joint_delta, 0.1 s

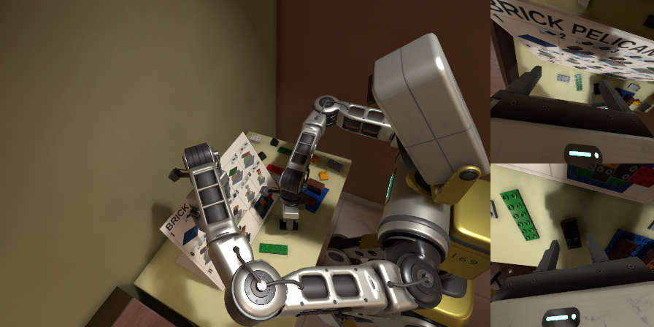R joints 90 7 -100 101 -91 81 70, 347 46 52, 0 -1 -100, 41 -91 0, 51. L joints 111 39 -97 80 -75 99 -138, 503 220 240, 0 0 -100, 0 -100 0, 110. Torso joints 299. Base. Camera 194 496 851, 38 -56 -73, -87 -49 -8

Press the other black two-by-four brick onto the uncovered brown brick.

R499501500501498499502500 B500500500
